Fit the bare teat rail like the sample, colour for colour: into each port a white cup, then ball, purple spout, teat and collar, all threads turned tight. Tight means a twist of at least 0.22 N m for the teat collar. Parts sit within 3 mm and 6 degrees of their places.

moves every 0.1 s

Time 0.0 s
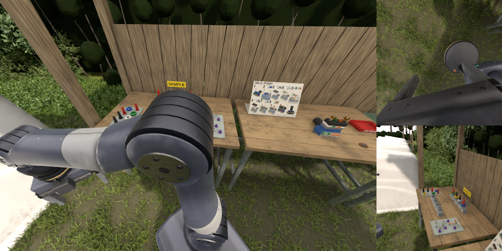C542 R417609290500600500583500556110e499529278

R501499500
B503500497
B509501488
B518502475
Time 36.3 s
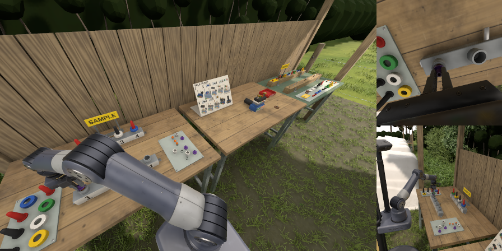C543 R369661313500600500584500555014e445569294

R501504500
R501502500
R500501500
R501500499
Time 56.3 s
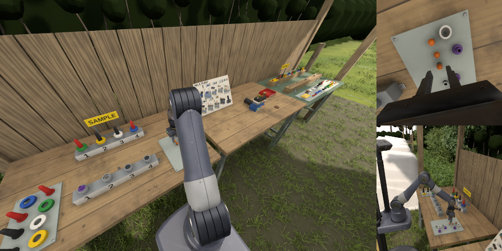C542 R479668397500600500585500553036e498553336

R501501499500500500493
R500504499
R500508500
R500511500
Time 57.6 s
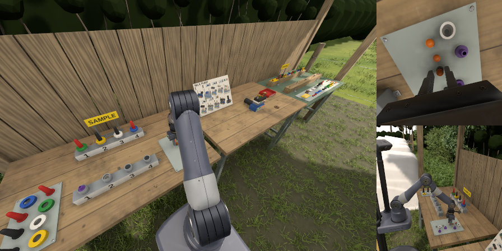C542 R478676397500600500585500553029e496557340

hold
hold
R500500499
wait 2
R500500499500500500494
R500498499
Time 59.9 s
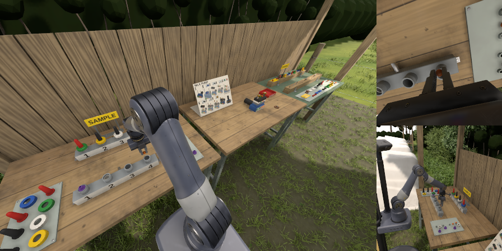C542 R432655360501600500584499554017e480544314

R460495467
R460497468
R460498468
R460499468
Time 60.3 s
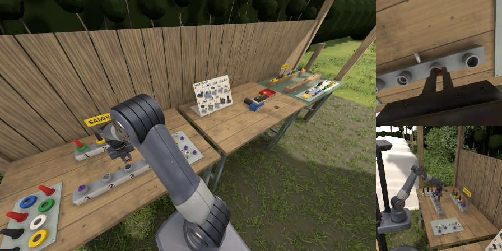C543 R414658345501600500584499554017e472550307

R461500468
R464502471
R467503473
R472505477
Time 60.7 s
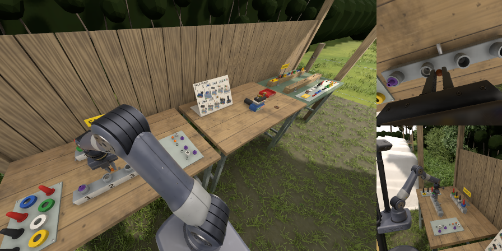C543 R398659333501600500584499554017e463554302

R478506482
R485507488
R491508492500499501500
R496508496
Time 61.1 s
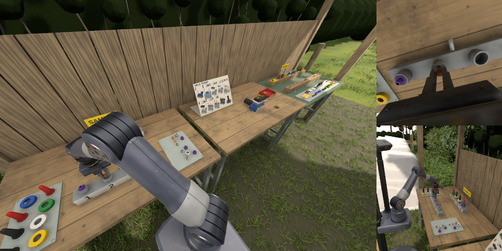C543 R392663328500600500584500555017e458558300

R500507498
hold
hold
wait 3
R502499501
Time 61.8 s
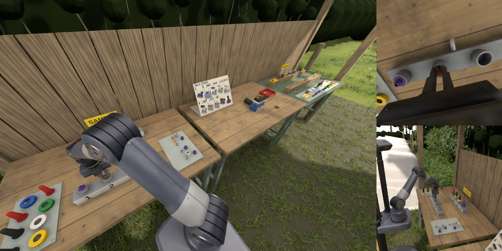C543 R392664327500600500584500555017e457558300

hold
hold
hold
R501499500500500500510
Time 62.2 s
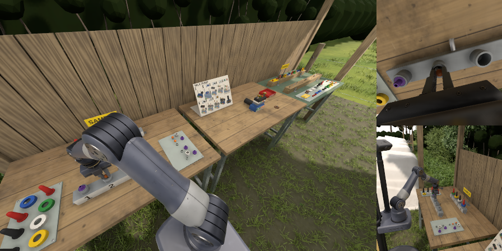C543 R392664328500600500584500555017e457558301

hold
hold
hold
R502498500
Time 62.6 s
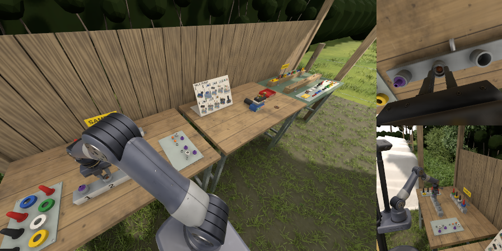C543 R392664328500600500584500555027e457558301

R502497500
R504495501
R509494504
R515492508
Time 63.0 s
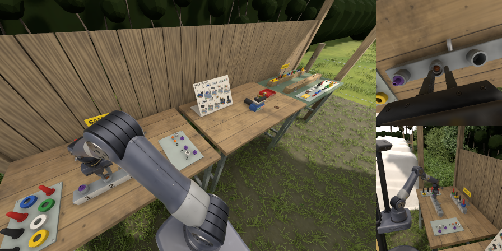C543 R394662329500600500584500555027e458557301

R521491512
R527490516
R535491520
R541492523
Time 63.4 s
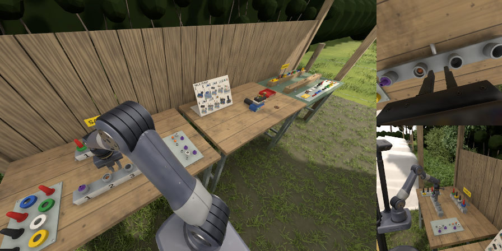C543 R407659337500600500584500555027e466552303

R545495525500499500500
R548497527
R549500528
R549502528
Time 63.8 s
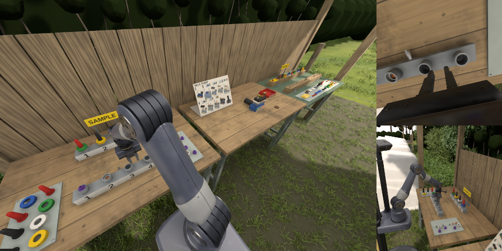C543 R427658349499600500583501555027e477546307

R548504528500499500500
R548505528
R548506527501499499500
R547507527
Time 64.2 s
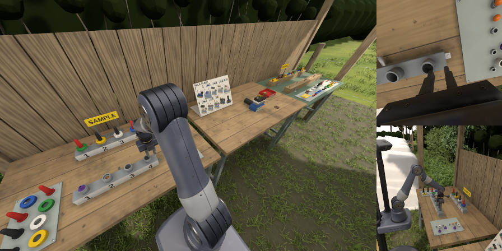C542 R448656361500600500582500557027e486540312

R547509527
R547510527500499500500
R547511527
R547511527
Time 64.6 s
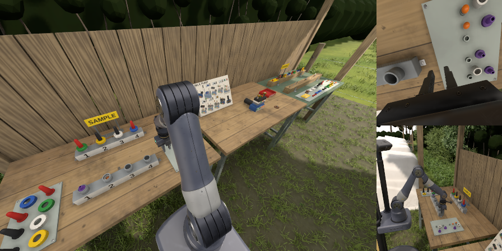C542 R468661374499600500582501558027e493542320

R545511526
R544512525
R539511523
R534510519500499499500
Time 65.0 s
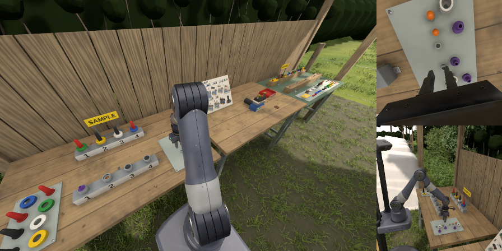C542 R486666384499600500582501558027e501545328

R528508515
R522506512
R514504508501500500500
R508503504
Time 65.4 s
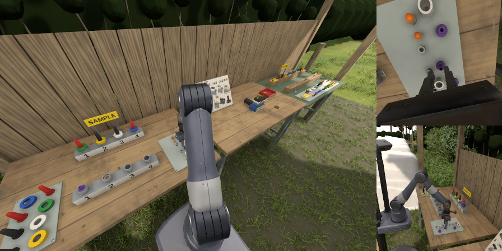C542 R494669389500600500581500558027e505548333

R504501501
hold
R500499500
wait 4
R499500498
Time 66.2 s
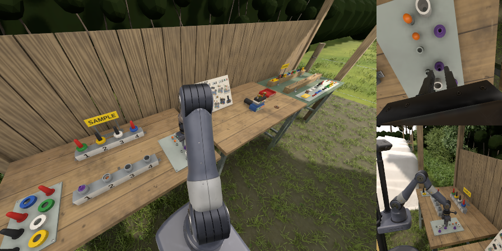C542 R495669390500600500581500558027e505548333

hold
hold
R501499500
hold
R501500500500499500500
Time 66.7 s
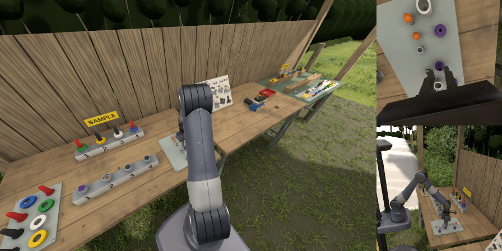C542 R495669389500600500581500558027e505548333

R500503500500498500500
R501508499500498500500
R501513499500497500500
R501514499
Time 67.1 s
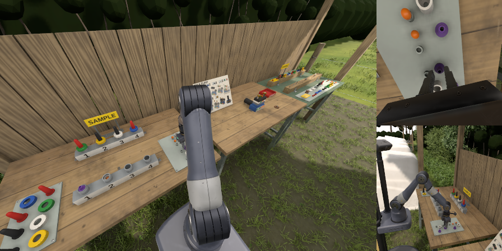C542 R495674389500600500579500562027e505550335

R500510500
R500505500
R500502499
hold
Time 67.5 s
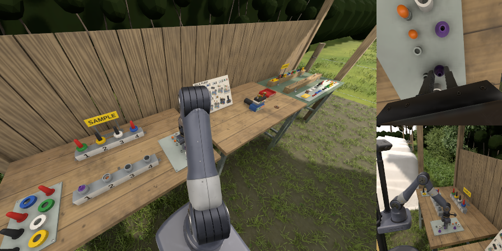C542 R495676389500600500579500562027e505552337

hold
hold
R501499500500500500482
hold
hold
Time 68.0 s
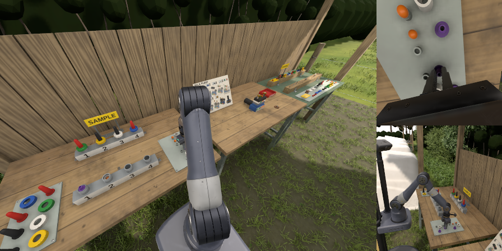C542 R495676390500600500579500562014e505552337

R500500499
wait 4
R500498499
R500495499
R499490499
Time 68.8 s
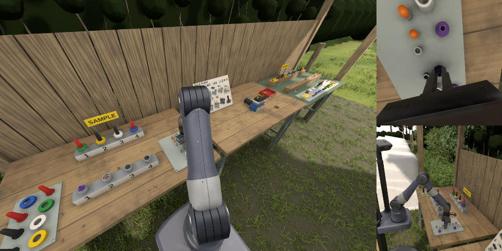C542 R495675389500600500579500562014e505551336

R497485497
R491481494
R483478489
R475479484
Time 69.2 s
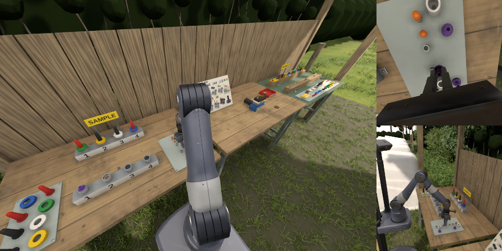C542 R490668387500600500579500562014e503547331

R468480480500501500500
R463483477
R459485475500501501500
R457487474
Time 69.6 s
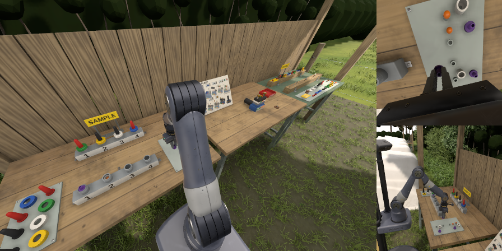C542 R474660377500600501580499560014e497542321

R457489474499501500500
R457491474499501500500
R457493474500501501500
R457493474500501501500
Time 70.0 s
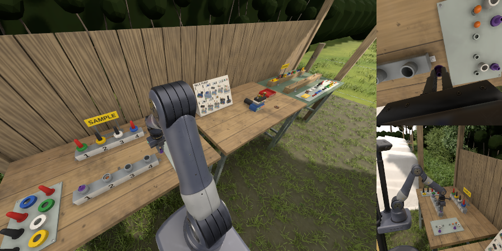C542 R455656366500600500581500559014e490540314

R456494473500501500500
R456495474500501500500
R456495473500501501500
R456496474500502501500
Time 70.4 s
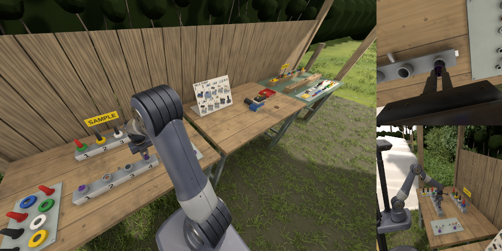C542 R435654354500600501581499558014e482540309

R457497474
R456498473
R457498474499501501500
R457500474
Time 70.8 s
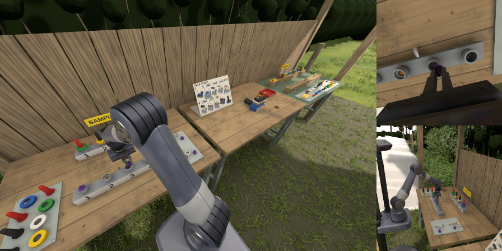C543 R416657342500600500583500556014e473548304

R458500475500501501500
R463501477
R468501480500501500500
R474502484
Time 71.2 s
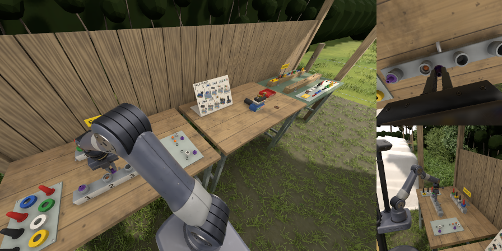C543 R399658332500600500583499555014e463553301

R479503487
R486503491
R492502495
R497502498500501501500
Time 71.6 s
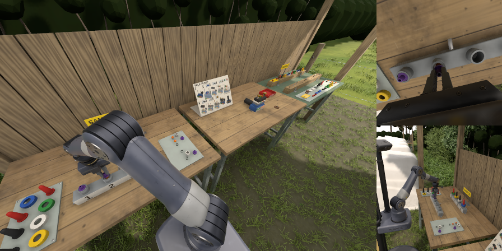C543 R392659328500600500584500555014e459556300

hold
hold
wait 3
R502499501
hold
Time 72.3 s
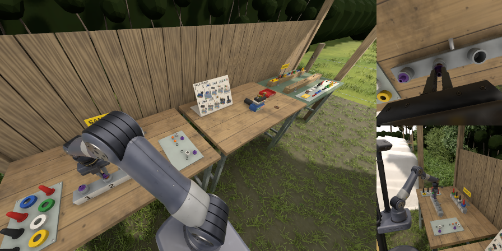C543 R392660328500600500584500554014e458557300

R502498500
hold
R502499500
hold
R501502500
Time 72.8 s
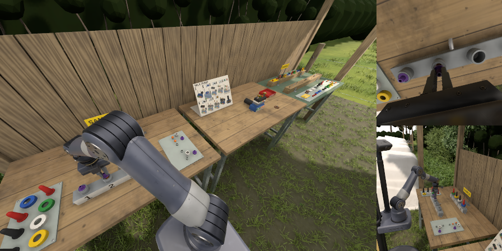C543 R392660328500600500584500554014e459556300

R501504500
R501504500
R502503500
R502503500
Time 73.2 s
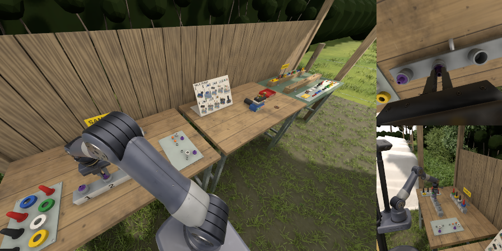C543 R392662328500600500584500554014e458557300

R501502500
hold
R501499499
R502500499
